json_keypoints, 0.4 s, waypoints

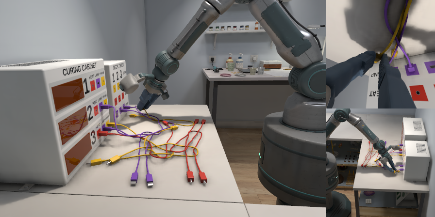R 683 154 43, 58 -2 -82, 28 95 17, 13. Base. Camera 164 904 314, 45 -84 -30, -88 -47 -3
{"arm": {"points": [613.7, 156.5, 141.1, 678.4, 138.2, 40.5, 687.4, 169.1, 45.9]}, "base": [0.0, 0.0, 0.000]}

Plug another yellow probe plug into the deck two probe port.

{"arm": {"points": [602.4, 143.1, 144.3, 668.4, 128.9, 44.7, 674.5, 147.7, 48.0]}}
